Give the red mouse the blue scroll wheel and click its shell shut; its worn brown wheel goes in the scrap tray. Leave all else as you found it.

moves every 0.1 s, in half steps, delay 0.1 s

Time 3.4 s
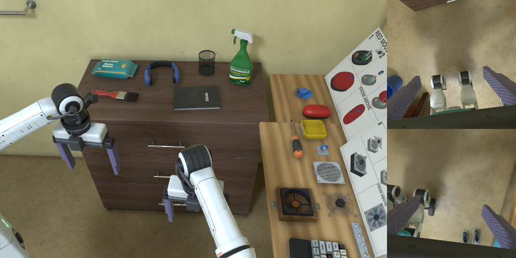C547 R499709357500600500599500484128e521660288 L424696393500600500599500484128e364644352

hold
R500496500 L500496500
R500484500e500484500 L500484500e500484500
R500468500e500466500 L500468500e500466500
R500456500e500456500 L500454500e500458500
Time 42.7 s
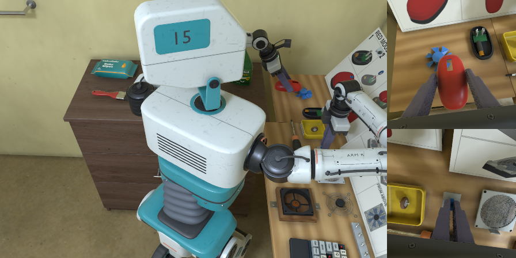C547 R619736446500600499495500400006e630663373 L600726522557582498494501400059e486673522

R503458512
R508470533500500496500
R514484555499500491500
R519494570500500488500
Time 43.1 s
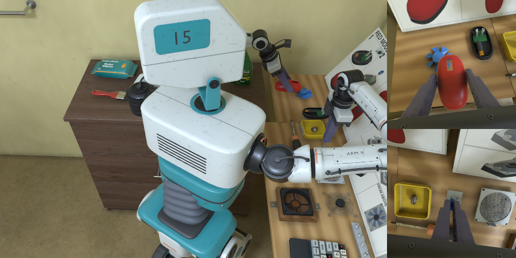C547 R620728450501600500495500400006e630660376 L600725522557582498494501400059e486673522

R520500577502500487500e491476575
R518500578502500487500
R519498579502500487500
R521500578500498488500
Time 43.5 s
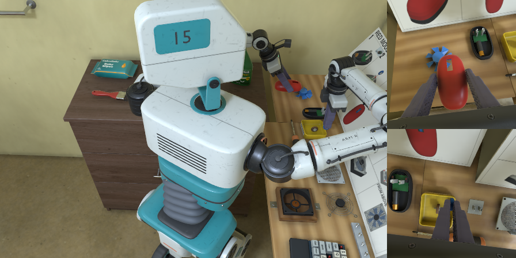C547 R624727466510599499495499400006e628655393 L600725522557582498494501400059e486673522

R521500578500498488500
R519500579502500487500
R518500578502500487500
R517502569502498487500
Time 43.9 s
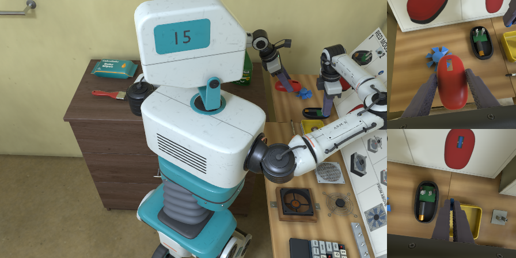C547 R628727484519598498495499400006e623655410 L600725522557582498494501400059e486673522

R516504558502498487500
R513512537
R505520516
R502516503
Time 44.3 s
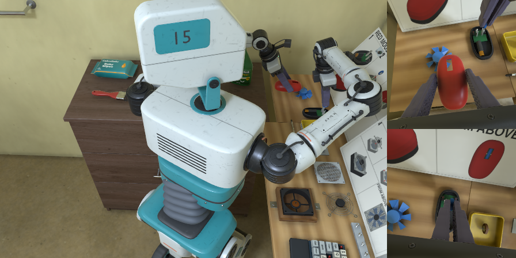C547 R631728496526597498496499400006e618656422 L600725523557582498494501400059e486673522

hold
R500500500
hold
hold
R500508500
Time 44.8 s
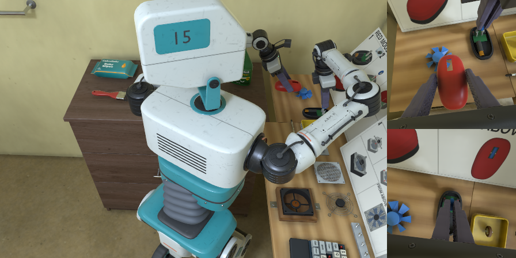C547 R631730497526597499496500400006e618657423 L600725522557582498494501400059e486673522

R501516502
R501518502e498500504
R498514501
R498510501
